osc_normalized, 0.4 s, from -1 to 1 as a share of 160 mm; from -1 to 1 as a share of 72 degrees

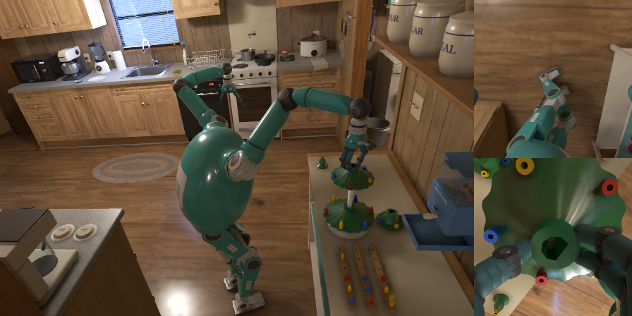R 428 -448 317, 0 0 -100, -98 -19 0, 33, tips 0 -25 145, 12 25 146, -12 25 146. L 237 525 270, 0 0 -100, 89 -46 0, 126, tips 0 75 145, 12 -74 147, -12 -74 147. Base. Camera -233 -1244 1000, 22 82 -53, 94 -32 -12

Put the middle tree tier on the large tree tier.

[0.004, -0.002, -0.202, 0.000, 0.000, 0.000, 0.72, 0.000, 0.000, 0.000, 0.000, 0.000, 0.000, 0.000, 0.000, 0.000, 0.000, 0.000, 0.000, 0.000, 0.000, 0.000, -1.00, 0.000, 0.000, 0.000, 0.000, 0.000, 0.000, 0.000, 0.000, 0.000, 0.000, 0.000, 0.000]
